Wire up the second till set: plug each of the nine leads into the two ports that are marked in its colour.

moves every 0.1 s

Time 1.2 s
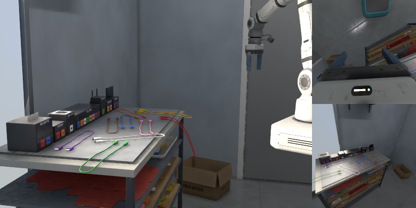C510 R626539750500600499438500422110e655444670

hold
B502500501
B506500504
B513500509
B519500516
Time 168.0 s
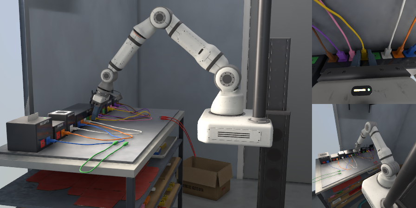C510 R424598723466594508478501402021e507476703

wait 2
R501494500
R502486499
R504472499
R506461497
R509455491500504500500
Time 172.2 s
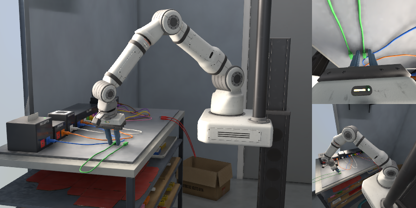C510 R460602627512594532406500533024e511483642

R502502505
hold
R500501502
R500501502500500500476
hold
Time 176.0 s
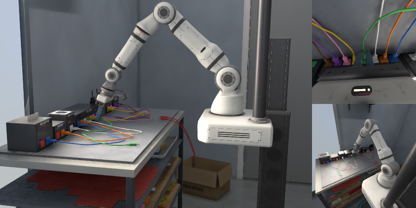C510 R430597713466594508478500402010e510471697

R498504500
hold
hold
R501500500
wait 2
R496500501
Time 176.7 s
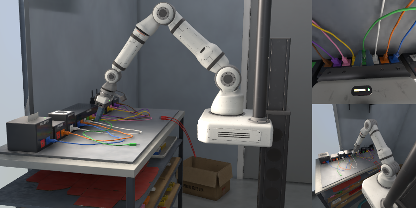C510 R430598713466594508478500402010e510472697

R492500502
R489501503
R489500503
R489499502500500501500
R490499502
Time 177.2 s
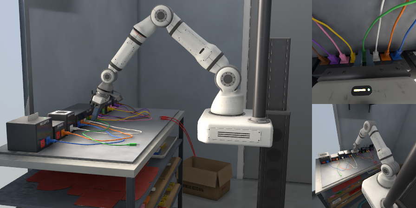C510 R425598714466594508478500402010e507474698

R490500502
R489500503501500502500
R489500503501500503500
R488500503
hold
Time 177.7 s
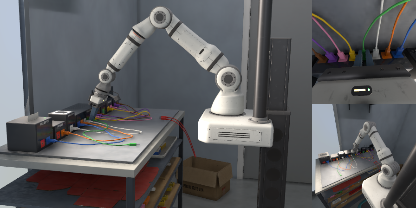C510 R422598714465594508478500402010e506476698

hold
R491500502
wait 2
R494500502
R497500501500500502500
R499499500
R501499500500500501500
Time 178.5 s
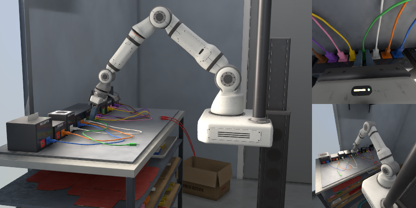C510 R422598714465593508478500402010e506476698

R502499500
R503499500500500500500
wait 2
R502499500
R501499500500500500510
R500499500500500500507
hold
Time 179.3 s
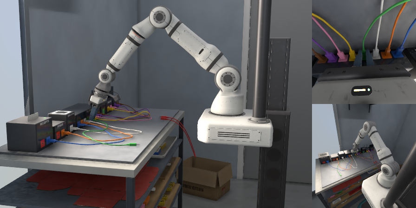C510 R422598714465593508478500402015e506476698

hold
hold
hold
R501493500
R503485500
R505470499
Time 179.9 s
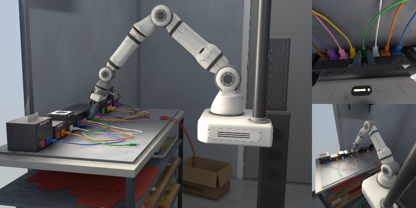C510 R423594714465593508478500402017e508474698

R507459497500499500500
R510454490501492500500
R515460482501484499506
R518476473500474499500
R520493467500467499500
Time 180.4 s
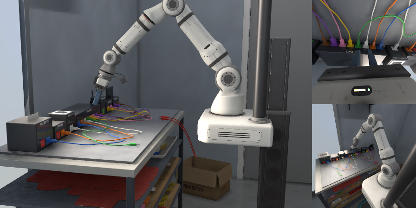C510 R430577706465594499504500400023e520462695

R520503465500464500500
R519503464500463500500
R520503464500463500500
R520503464500463500500
R520503464500463500500
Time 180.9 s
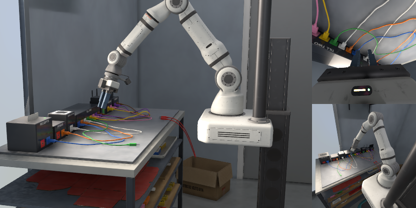C510 R439578688472593478562501422023e523460692

R520503464500462499500
R520503464500463499500
R520503464500463500500
R521503464500463500500
R521503464500463500500
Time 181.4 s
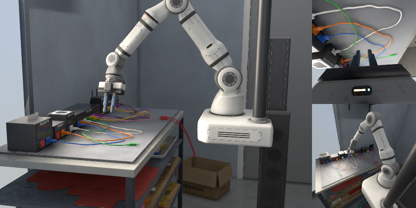C510 R450580670491594466597500475023e522460688

R520503465500464500500
R520502465500464500500
R521502465500463500500
R521503464501463500500
R521503464500464500500
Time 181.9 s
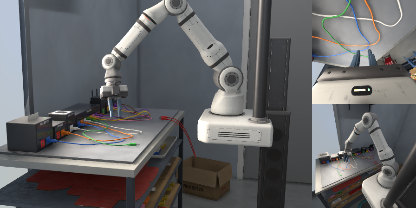C510 R460581652513594468593500538023e520462679

R520503464500464500500
R521502465500464500500
R520503465500463500500
R520503465500464500500
R520503465500464500500
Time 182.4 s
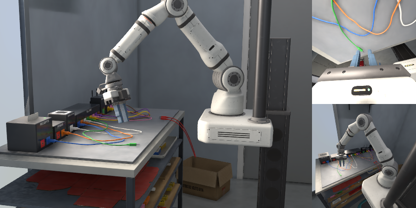C510 R470583635529594482552500585023e518465667

R520503465500464500500
R520505467500465500500
R516514473500472500500
R511522481500481500500
R505522491500490500500
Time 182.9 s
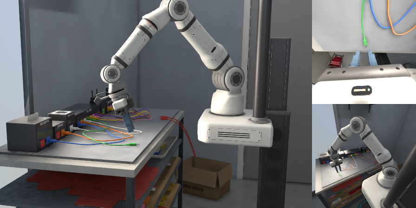C510 R477589621534594498506500600023e518469654

R501515497
R500508500
R500504500
hold
hold
hold
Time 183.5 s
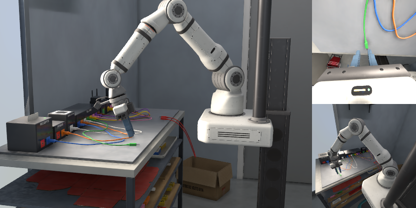C510 R477592621534594498505500600023e516472652

R500505503500498500500
R500511506500497500500
R500519506500497500500
R499523504500498500500
R500521502
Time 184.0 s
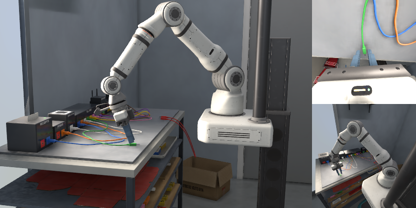C510 R477600623535594500501500600023e513475651

R500515501
R500507500
hold
hold
R500502500500500500477
hold
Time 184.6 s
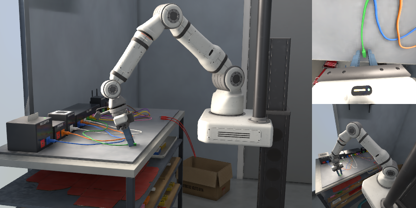C510 R477603623534594500501500600023e511477650

hold
hold
hold
hold
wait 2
R501495499
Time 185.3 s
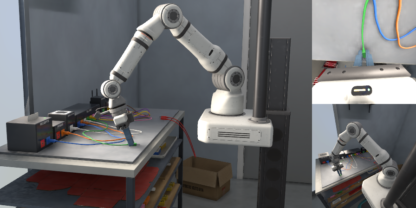C510 R477603624534594500501500600010e511477650

R501487499
R501471499
R500457500
R499446503500502500500
R499446509500506500500
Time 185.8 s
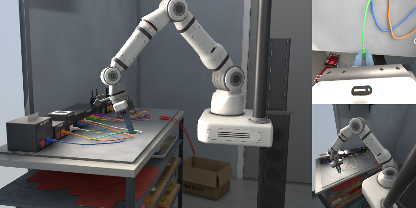C510 R477587623534594499502500600010e519469654

R496460525500517500500
R493479541500528499500
R491494551500534499500
R490499553500536500500
R491500553500536500500
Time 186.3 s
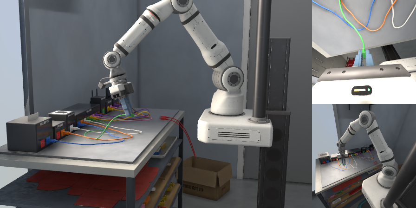C510 R474576642531594484546500589010e524460670

R490499553500536500500
R490500553500536500500
R490500552501536500500
R491500552501536500500
R490500552501536500500
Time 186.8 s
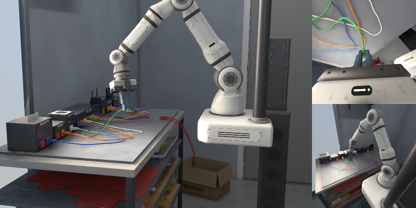C510 R469576669515594469590500544010e527456686

R490500553500536500500
R490500553500536500500
R490500553500536500500
R490500553501536500500
R490500553501535500500
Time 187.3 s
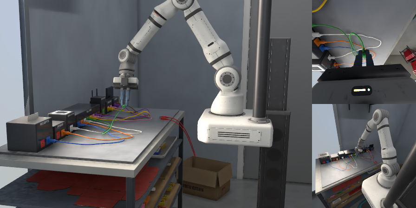C510 R464576695494594466598500483010e531455698

R490499553501536500500
R490499553501536500500
R491500553500536500500
R491500553500536500500
R490500553501536500500
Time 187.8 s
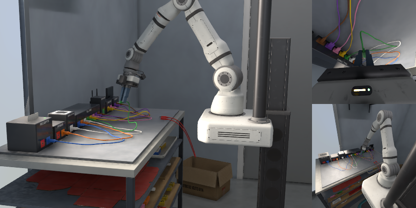C510 R459576722476594476569499428010e534456707

R490499553501536500500
R491500553501536500500
R491500553500536501500
R490501553500536501500
R488505552500536500500
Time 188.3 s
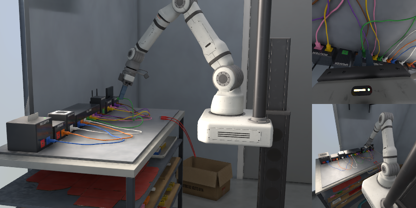C510 R455576748466594495514500401010e533459715

R485513550500533500500
R481529537500524500500
R478541523501514500500
R479543511
R483535505
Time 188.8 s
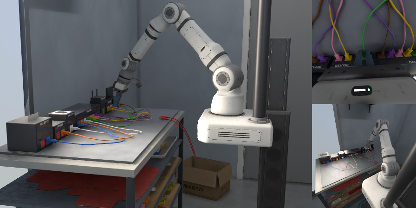C510 R445591765467594508478500402010e521471724

R490523501
R494513500
R497506499
R499502500
R500501500
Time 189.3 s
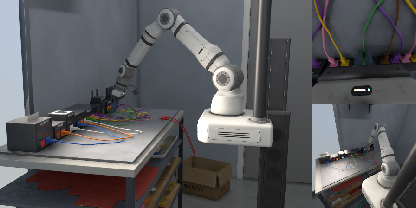C510 R442598766467594508478501402010e517476726

hold
hold
hold
hold
hold
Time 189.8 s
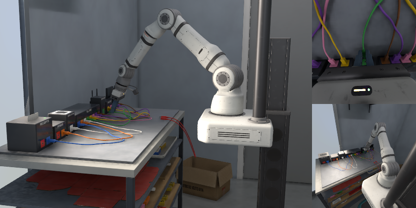C510 R442598766467594508478501402010e517476726

hold
hold
hold
hold
hold
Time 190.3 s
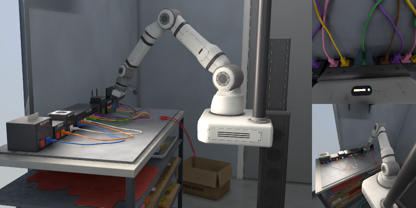C510 R442598766467594508478501402010e517476726

R496499501
R492499501
R489499502
R489500502
R489499503
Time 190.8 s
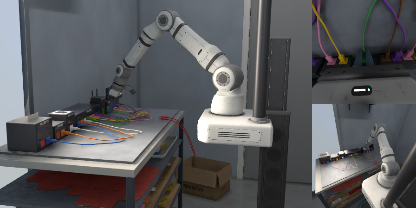C510 R438598767467594508478501402010e515478726

R489500502
R489500502500500501500
R488499502500500502500
R488500502501500503500
R486500503
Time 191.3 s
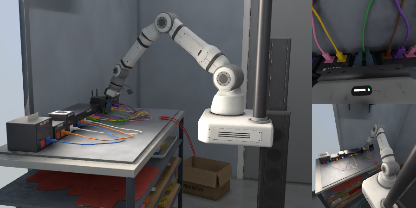C510 R434598767467594508478500402010e513481726

R489500502501500503500
hold
hold
R493499502
R496499501501500502500
R499499500500500501500
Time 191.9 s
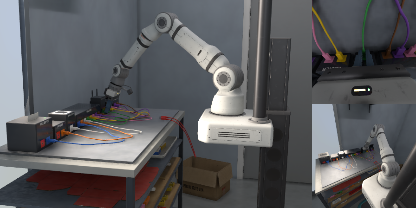C510 R434598767467594508478500402010e513481726

R501499500
R502499500500500500500
R503499500
hold
hold
R501499500
